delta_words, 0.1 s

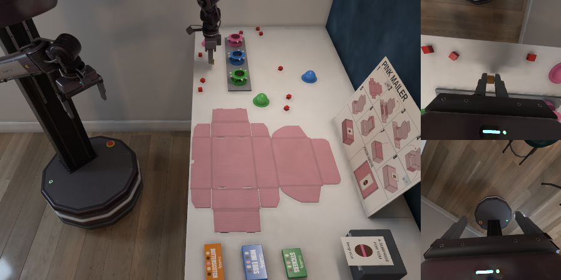R -405 713 778, 0 100 0, -71 0 -71, 110. L -5 847 1223, 0 100 0, -1 0 100, 17. Base. Camera 1698, 0 75 66, 100 1 0

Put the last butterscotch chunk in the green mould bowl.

R left 1 L up 34 close 2 B500500500
